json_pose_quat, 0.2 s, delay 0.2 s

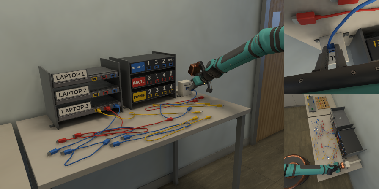R 856 -31 59, 76 12 -64, -16 99 0, 16. Camera -329 789 471, 88 -37 -30, -40 -92 -5
{"arm": {"position": [0.856, -0.031, 0.059], "rotation": [0.423, -0.071, 0.903, 0.034], "gripper": 0.016}}

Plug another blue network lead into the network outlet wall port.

{"arm": {"position": [0.877, -0.028, 0.059], "rotation": [0.426, -0.071, 0.901, 0.034], "gripper": 0.000}}
